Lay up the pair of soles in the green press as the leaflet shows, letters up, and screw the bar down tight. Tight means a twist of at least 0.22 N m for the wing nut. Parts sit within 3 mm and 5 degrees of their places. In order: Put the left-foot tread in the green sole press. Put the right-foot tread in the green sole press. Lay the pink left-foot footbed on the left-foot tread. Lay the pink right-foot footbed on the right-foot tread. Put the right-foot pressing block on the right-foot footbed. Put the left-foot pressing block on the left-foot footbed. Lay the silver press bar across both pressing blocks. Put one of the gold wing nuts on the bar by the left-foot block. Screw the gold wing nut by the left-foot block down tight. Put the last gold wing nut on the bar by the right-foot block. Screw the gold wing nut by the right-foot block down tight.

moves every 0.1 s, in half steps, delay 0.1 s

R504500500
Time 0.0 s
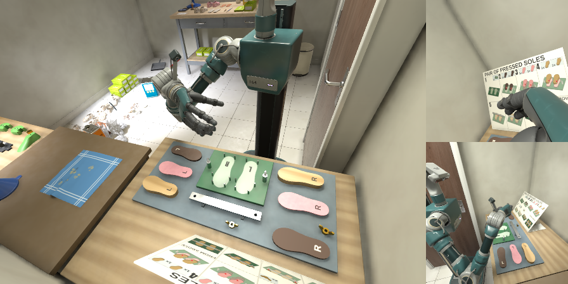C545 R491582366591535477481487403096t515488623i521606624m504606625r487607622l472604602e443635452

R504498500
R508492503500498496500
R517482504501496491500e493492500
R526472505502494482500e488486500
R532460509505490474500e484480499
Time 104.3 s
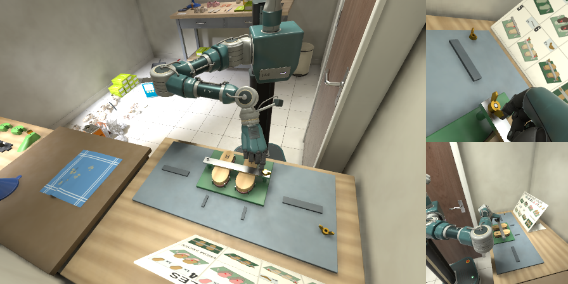C545 R523637366500600500511500401046t515507624i513591625m506544574r490540566l478539559e444582426

R519500512i505482500
R520500513i506481500
R521500511i506481500
R523500512i507481500
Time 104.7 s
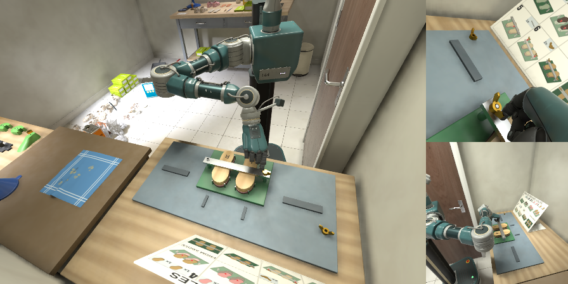C545 R523637367500600500510500400045t515507624i512590625m506544574r490540566l478539559e445582425

R523500512i507480500
hold
Ri508479500
hold
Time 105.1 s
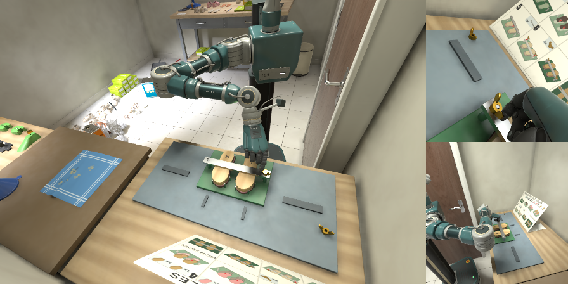C545 R524637367499600500509500400045t515507624i512589625m506544574r490540566l478539559e446582424

Ri508479500
Ri508479500
R516500512t500504500i505488501
R503500507t500510500i503487500
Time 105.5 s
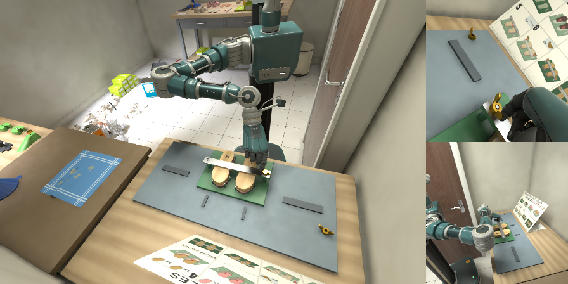C545 R524637366499600500509500400044t515507624i513588625m506544574r490540566l478539559e446582424

R493498496t500511500
R490500482t500510500i503488500e491498511
R493488474t500509500i502487501e499492502
R502462475i501488500e506482494
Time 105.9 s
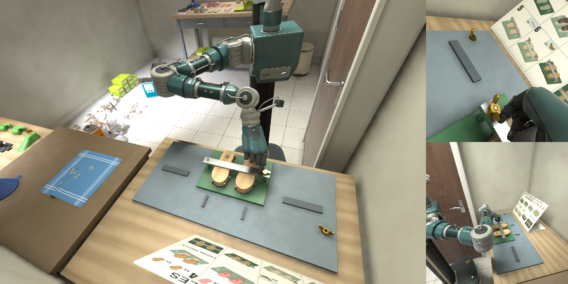C545 R522637364500600501512501401028t515519625i515580625m506544574r490540566l478539559e445582426

R521444464500500500500t501505499i501492499m500500499r500500499e522472476
R550444437500504500500t502520494i503479494m500500497r500500497l501500498
R572456413500508500500t500499500i500499500m500500501r500501500l501500500
R584474399500510500500t500503500i500497500m500500501
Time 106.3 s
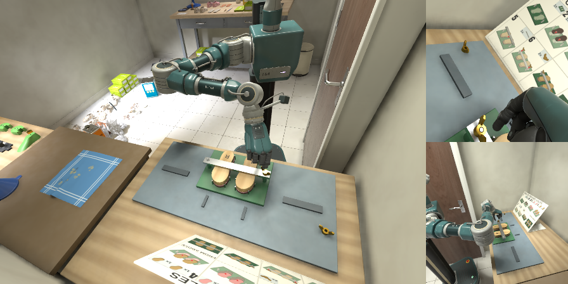C545 R528627354500600501510501401005t516533622i517562623m506544572r490540565l479539558e454577416

R584488399499512502500t499491503i498508503m500500502l500500501
R585500400497512501500e611500431
R585510400497512501500e617504440
R584524399497512501500e624518447
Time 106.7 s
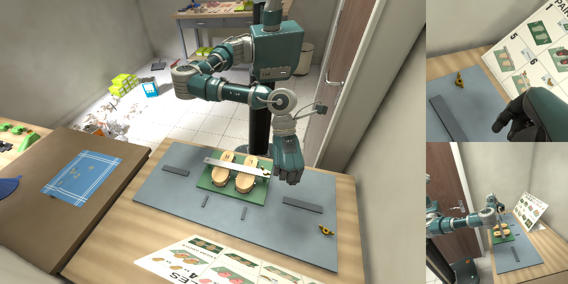C545 R545625333500600501503501400016t515526625i515569626m506544574r490541566l479539559e477576402

R577538407497510501500e622528457
R566546419497510501500e618532469
R552544438497508501500
R537538457
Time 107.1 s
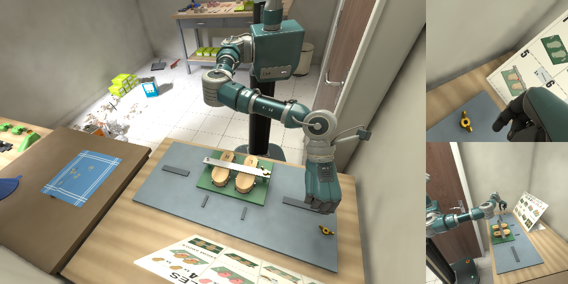C545 R559633315499600502495502400017t515525625i515569626m506544574r490541566l479539559e500581395

R521526475497502501500
R508514491497502501500
hold
hold
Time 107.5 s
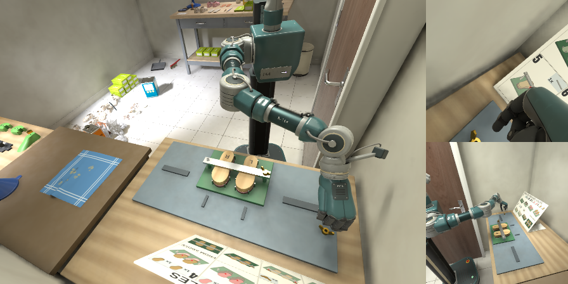C545 R563637310499600501494501400017t515525625i515569626m506544574r490541566l479539559e506584394

hold
R500530493498504499500
R497560486498508499500
R498570489
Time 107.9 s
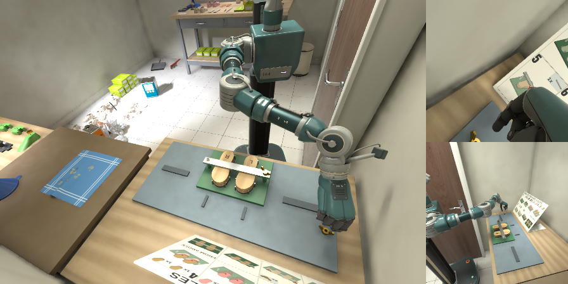C545 R563641309500600500492500400017t515525625i515569626m506544574r490541566l479539559e508587394

R499554494498504499500
R502536501
R502526504
hold
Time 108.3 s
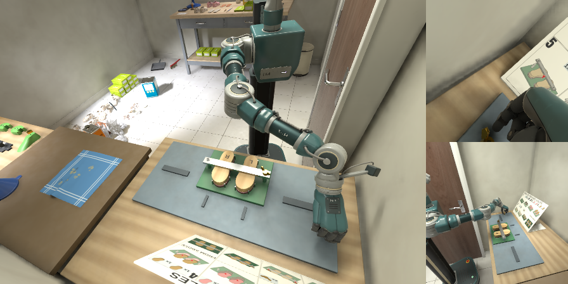C545 R563651307501600500489500401017t515525625i515569626m506544574r490541566l479539559e509592394

R501504503
hold
hold
Rt500507500i500495500
hold
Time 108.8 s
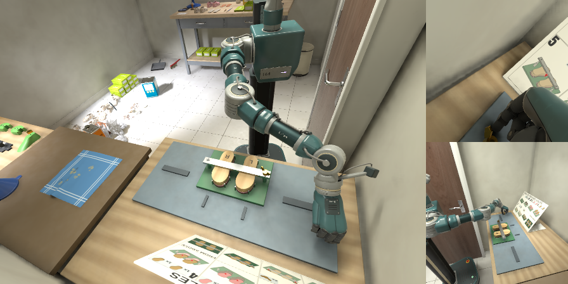C545 R563652307501600499490499401016t515525625i515569626m506544574r490541566l479539559e509593394

Rt500508500i500494500
Rt500505499i500493499
Ri501492499
Rt500504498i501493498m500500499
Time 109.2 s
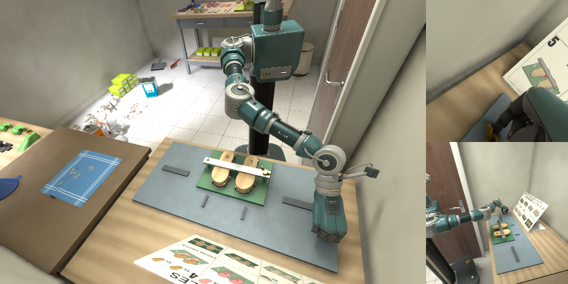C545 R563652307501600499490499401006t515533624i515565626m506544574r490541566l479539559e509593394

Rt500507498i501490497m500500497r500500497l500500498
hold
R501490506i501493498m500500497r500500497l501500497
R501468506t501505499m500500497r500500497e501478498
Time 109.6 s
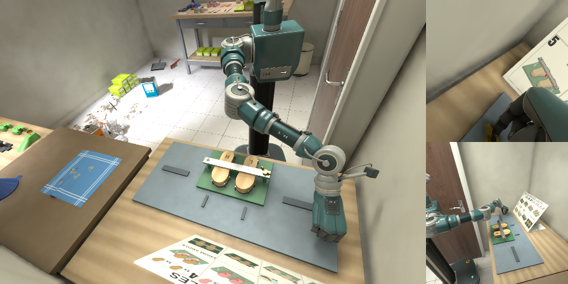C545 R563651307500600499489499401003t515535624i515562625m506544571r490541563l479539557e509592394

R497432505500498500500m500500497l501500498
R493398507500496500500m500500497r500500497l500500498
R470394524500494500500
R439412547500494500500t501506498m500500497r500501497l500500498e403448514
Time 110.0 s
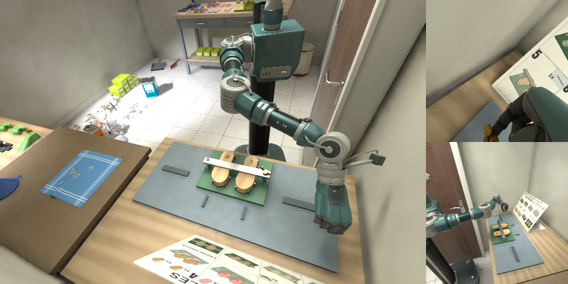C545 R560635309500600499492499400004t515534624i516562625m506544568r491540560l479539555e503583394

R409446568502494501500
R394474579502494501500
R392492583502492501500m500500498r499501499l500501499
R392500583502492501500
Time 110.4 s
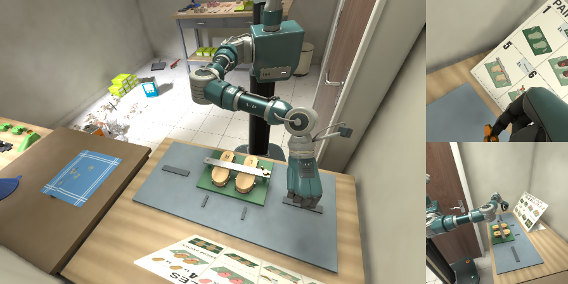C545 R540628324500600499496499400004t515535624i516562625m506544565r490542558l479540553e476578402

R392500583503492499500e379500570
R391500585503492499500e383500582
R391500585502490501500e392500590
R391502585502490501500
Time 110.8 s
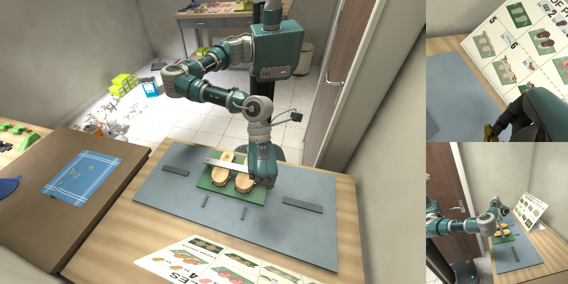C545 R518627340500600499502499400004t515535624i516562625m506544564r490542558l479541552e452578418

R391500585502492501500
R392500583502492501500
R392500583502492501500
R392500583503492499500
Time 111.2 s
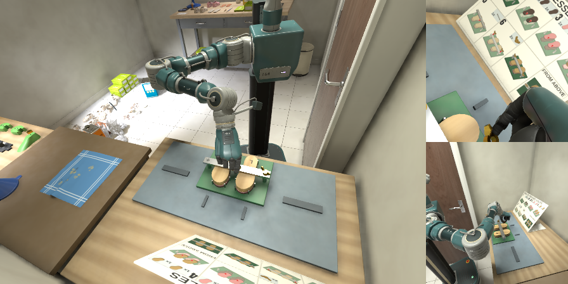C545 R496628357499600499508499400004t515535624i516562625m506544564r490542558l479541552e435580441

R397502579503494499500
R409506572502494501500
R431514556
R457522534
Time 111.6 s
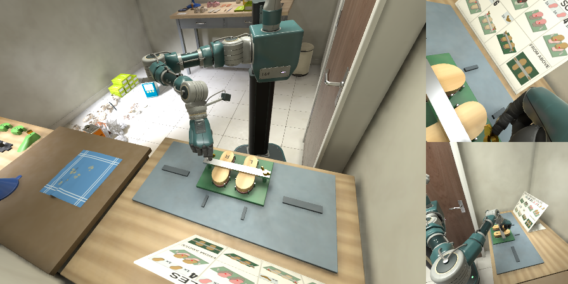C545 R477629371500600500512500401004t515535624i516562625m506544564r490542558l479541552e427583464

R480522516
hold
R501504503t501507498i500495499l500501500
hold
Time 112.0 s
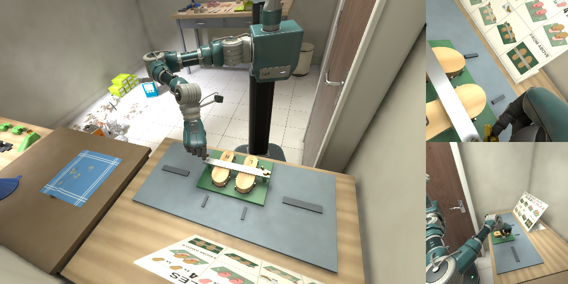C545 R474632373500600500512501401004t515535624i516562625m506544564r490542558l478541552e427584467

hold
R503498502
R507500504
R511502505
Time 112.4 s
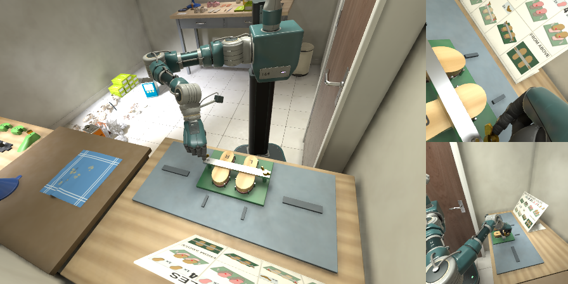C545 R474632373499600500512501401003t515535624i515563625m506544564r490542557l478541552e427584467

R513502506
R513502506
R512502508
R510504506
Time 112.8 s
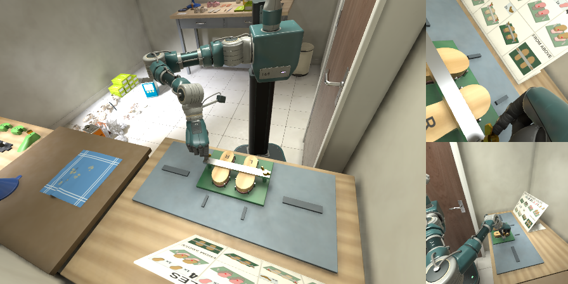C545 R476633374499600500512501401003t515535624i515563625m506544564r490542557l478541552e427584466

R507506504
R503506502
R503506502
R502508501
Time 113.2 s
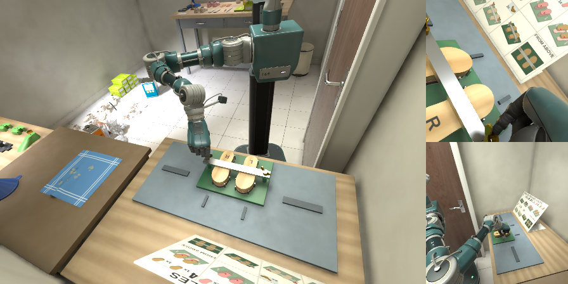C545 R477635374499600500512501401003t515535624i515563625m506544564r490542557l478541552e427584466

R502508501
R502506501
R503506502
R503506502
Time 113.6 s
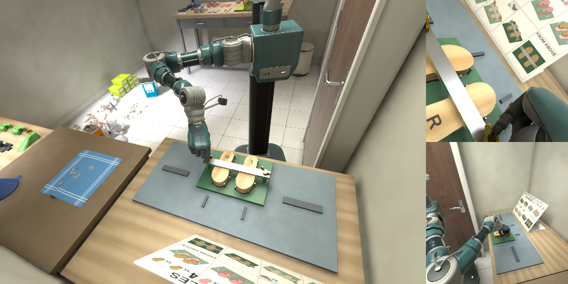C545 R477636374499600501512501401003t515535624i515563625m506544564r490542557l478541552e427584466

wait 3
R502498504t501504499i501495499
Rt500501500i500498500
R501496506t500499500i500501500
Rt500499500
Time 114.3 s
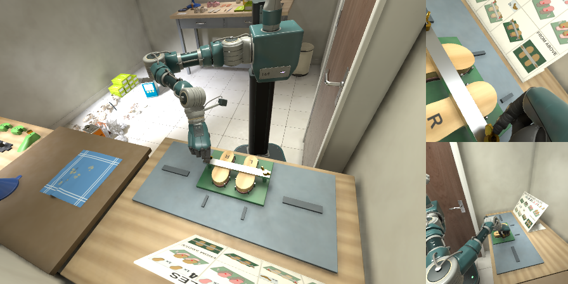C545 R477637374499600500512500401004t515535624i515564626m506544564r490542558l478541552e427584467

R502498508t500498500i500501500
R502498508t500497500i500501499
R502498508t500492500i500504499m500500502r500500501l500499501
R502498508t500487501i500510499m500501504r500500503l501498503
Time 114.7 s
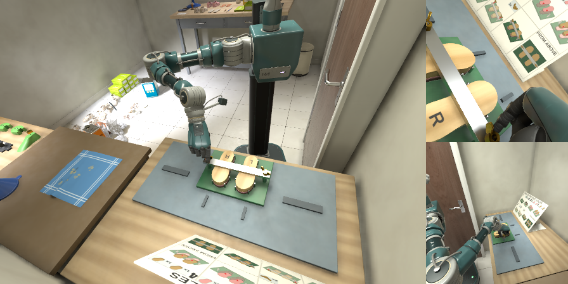C545 R477637375499600500512501401009t515533624i515569626m506544564r490542558l478541553e427584468

R502496508t500482501i501516499m500500506r500499504l500499502
R500496507t500481500i501518499m500500506r500500504l500500502
R501496506t500486500i500510500m500499505r500501503l500500502
R501498506i500503501m500499504r500500502
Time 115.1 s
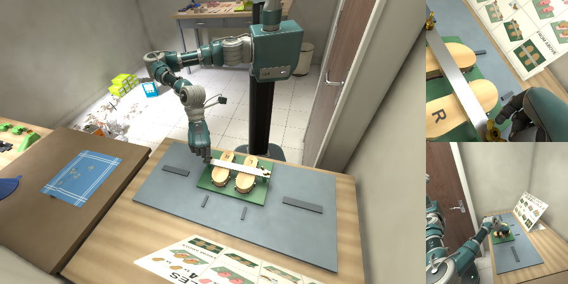C545 R477636377499600501512501401038t515512624i515587625m506544571r490542562l478540555e426584469

R503498507r500500502l500500502
R502498508
R500498507i500499500r500500502l501500502
R500498507r500499501l501500501
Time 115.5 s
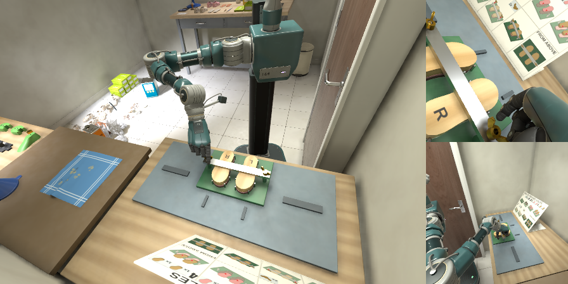C545 R477636378499600500512501401043t515507624i515587626m506543574r490542564l478540558e426584470

R503496507r500499501
R503496507l500499501
Rr500499501
hold
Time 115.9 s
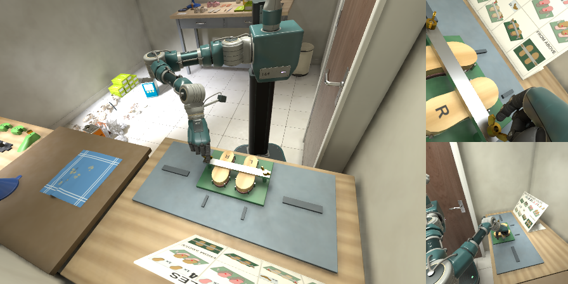C545 R477636379499600500512501401043t515507624i515587626m506543574r490541566l478539559e426584471

hold
R490500505
R475500510
R471500519
R479500529
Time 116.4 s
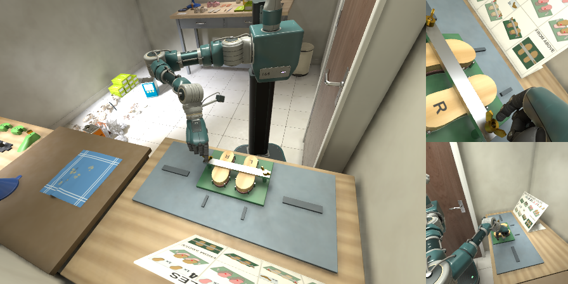C545 R473636380499600500512500401043t515507624i515587626m506543574r490540566l478539559e426584475

R492498535
R505498537500498500500
R519500534
R528500527i500496500
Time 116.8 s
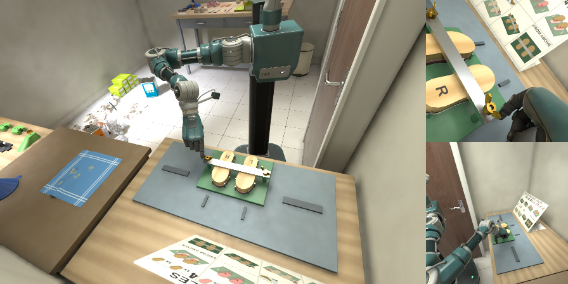C545 R472636386500600500513500401045t515507624i515590625m506543574r490540566l478539559e426584481

R535500515
R541500503i501495500
R539500487
R532500476
